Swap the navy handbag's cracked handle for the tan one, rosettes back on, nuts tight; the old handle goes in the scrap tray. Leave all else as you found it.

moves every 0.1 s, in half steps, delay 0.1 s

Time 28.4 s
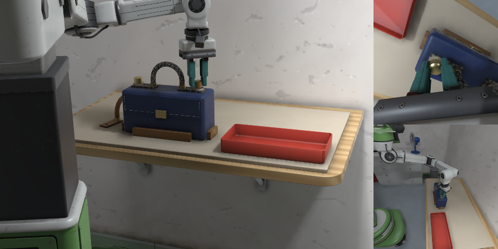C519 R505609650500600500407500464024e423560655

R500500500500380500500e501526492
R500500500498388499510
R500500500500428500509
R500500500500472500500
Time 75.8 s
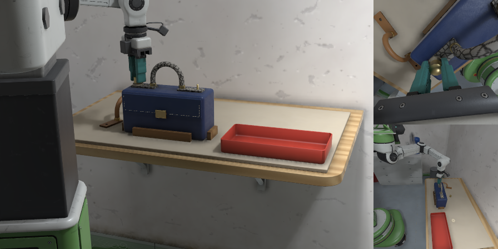C519 R461609668500600500557500418024e381539648

R501500498500400500500e498504499
R501500498500380500500
R501500498500380500500
R501500498500380500500e498508499
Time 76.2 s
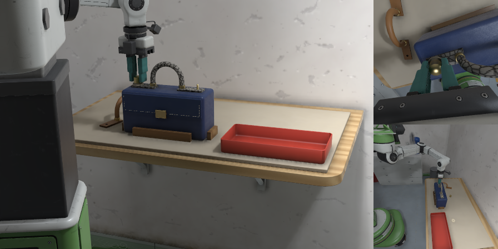C519 R461609668500600500588500452024e381540648

R501500498500378500500
R501500498500378500500
R503500499498378499500e503512499
R503500497498378499500
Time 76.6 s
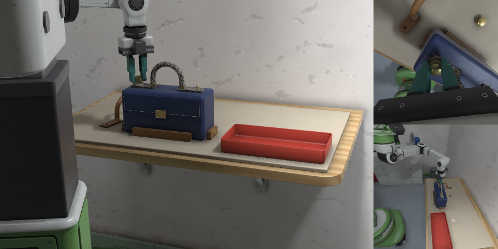C519 R461609668500600500592500538024e381542648

R503500497500378500500e502508501
R503500499500380500500
R503500499498380499500
R503500499498378499500e501512498
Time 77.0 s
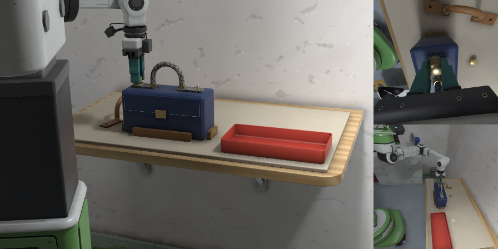C519 R460609668500600500517500598024e381544648

R503500499500378500500
R504500500500378500500
R504500500501378498500e499518497
R504500500501380498500
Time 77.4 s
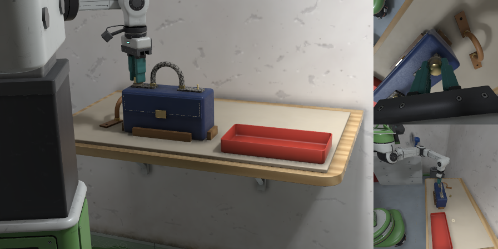C519 R461609668499600500434500575024e381548647

R502500501501380498500
R502500501501378498500e502520496
R502500501501378498500
R502500501501378498500e500518496
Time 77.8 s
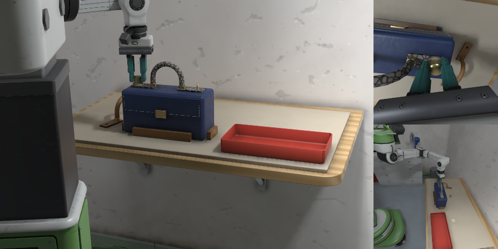C519 R461609667500600500400500496024e381551646

R502500501500378500500
R502498501500378500500
R502500501501380498500e501524494
R500498500501380498500
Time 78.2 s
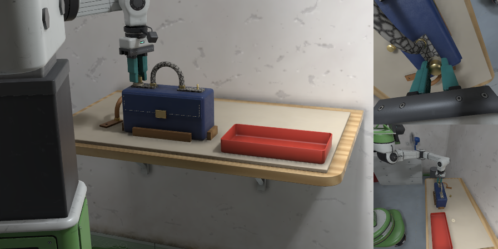C519 R461609668500600500441500419024e382556646

R500498500500386500510
R500500500500428500509
R500500500500472500500
hold
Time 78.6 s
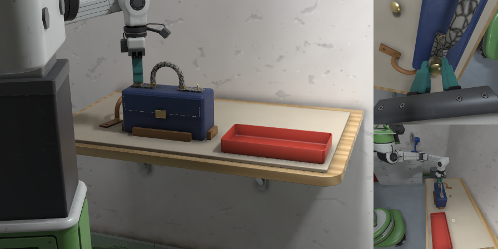C519 R461609668500600500511500401024e382561644

hold
R501498498
Re497492501
hold
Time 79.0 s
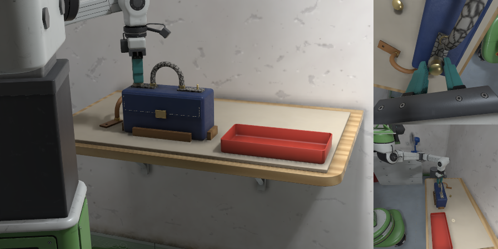C519 R461609668500600500514500401033e382561644

hold
R500500500
hold
R500500500500508500500
R500500500500546500500
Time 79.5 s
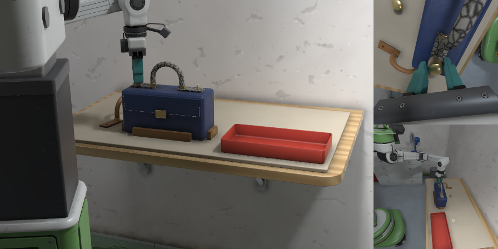C519 R461609668500600500514500401033e382560645

R500500500500586500500e496480505
R500500500500606500500
R500498500500610500500e496476505
R501498498500610500500
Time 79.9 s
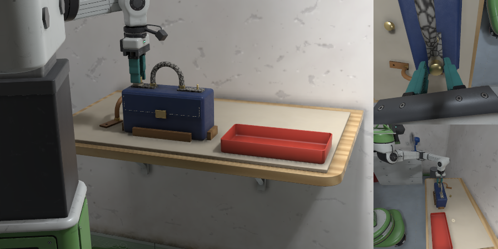C519 R461609668500600500462500407033e382557645

R501500498501610498500e497480503
R500500500501610498500
R498498499500610500500e498480504
R500498500500610500500
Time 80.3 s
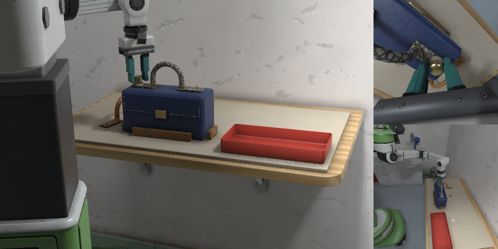C519 R461609668500600500411500455033e381553646

R500500500500610500500e500478504
R500500500500610500500
R500498500500610500500
R500500500500610500500e503486503
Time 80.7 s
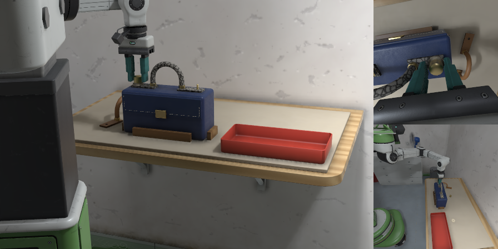C519 R461609668500600500410500543033e381549647

R500500500500610500500
R500500500500610500500e501484503
R501500498500602500500
R501498498500566500500
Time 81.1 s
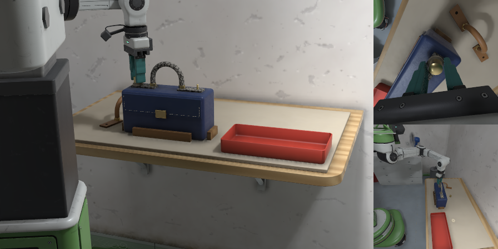C519 R461609668500600499469501595033e381546647

hold
hold
R500500500503500499467
hold
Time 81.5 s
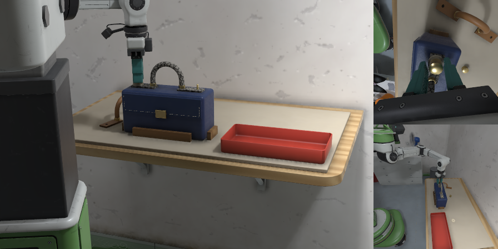C519 R461609667500600499497501600033e381545647

R500500500500500500500
hold
hold
hold
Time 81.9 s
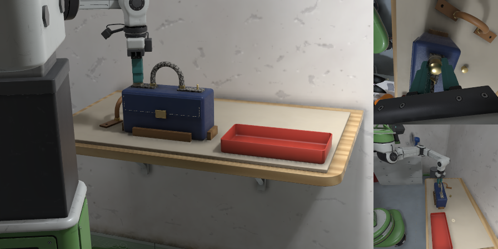C519 R461609668500600500498500600025e381545647

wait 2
R500498500500454500500e502502501
R500498500500410500500
R500498500498392499500e503512499
R501498498498390499500
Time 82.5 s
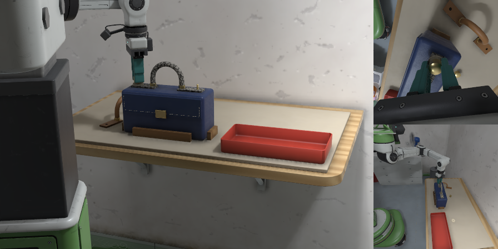C519 R461609668500600500476500597024e381546647

R501498498500390500500e503512499
R501498498500390500500
R501498498498390499500e501512498
R501498498498390499500
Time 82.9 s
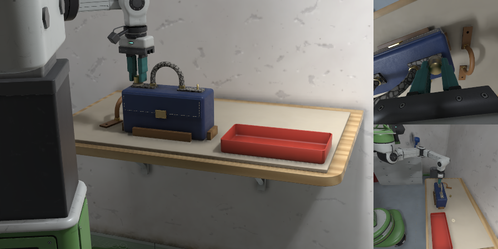C519 R461609668500600500409500541024e381549647

R501498498500390500500
R503498499500388500500e503520497
R503498499501388498500
R503500499501390498500e502518496
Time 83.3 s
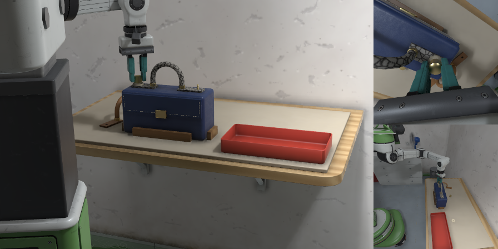C519 R461609668500600500408500461024e381553646

R503500499498390499500
R503498499498390499500e503520497
R502498501501390498500
R503498499501398498500
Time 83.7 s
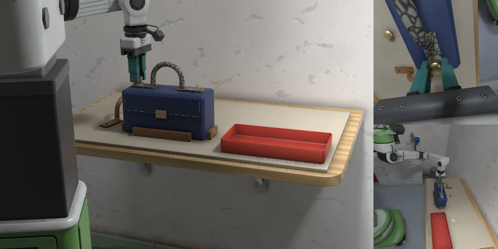C519 R461609668500600500465499406024e382557645

R503490499500434500500
R503482499e501494503
Re498486504
R500494500
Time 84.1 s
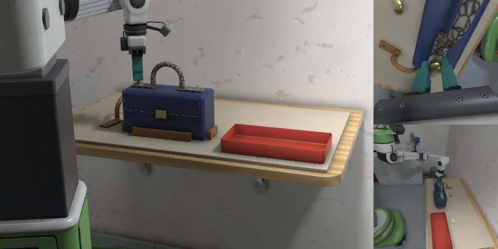C519 R461607667500600500513500401024e382560645

hold
hold
R503484508500502500500e506486502
R508474521500506500500e511474509
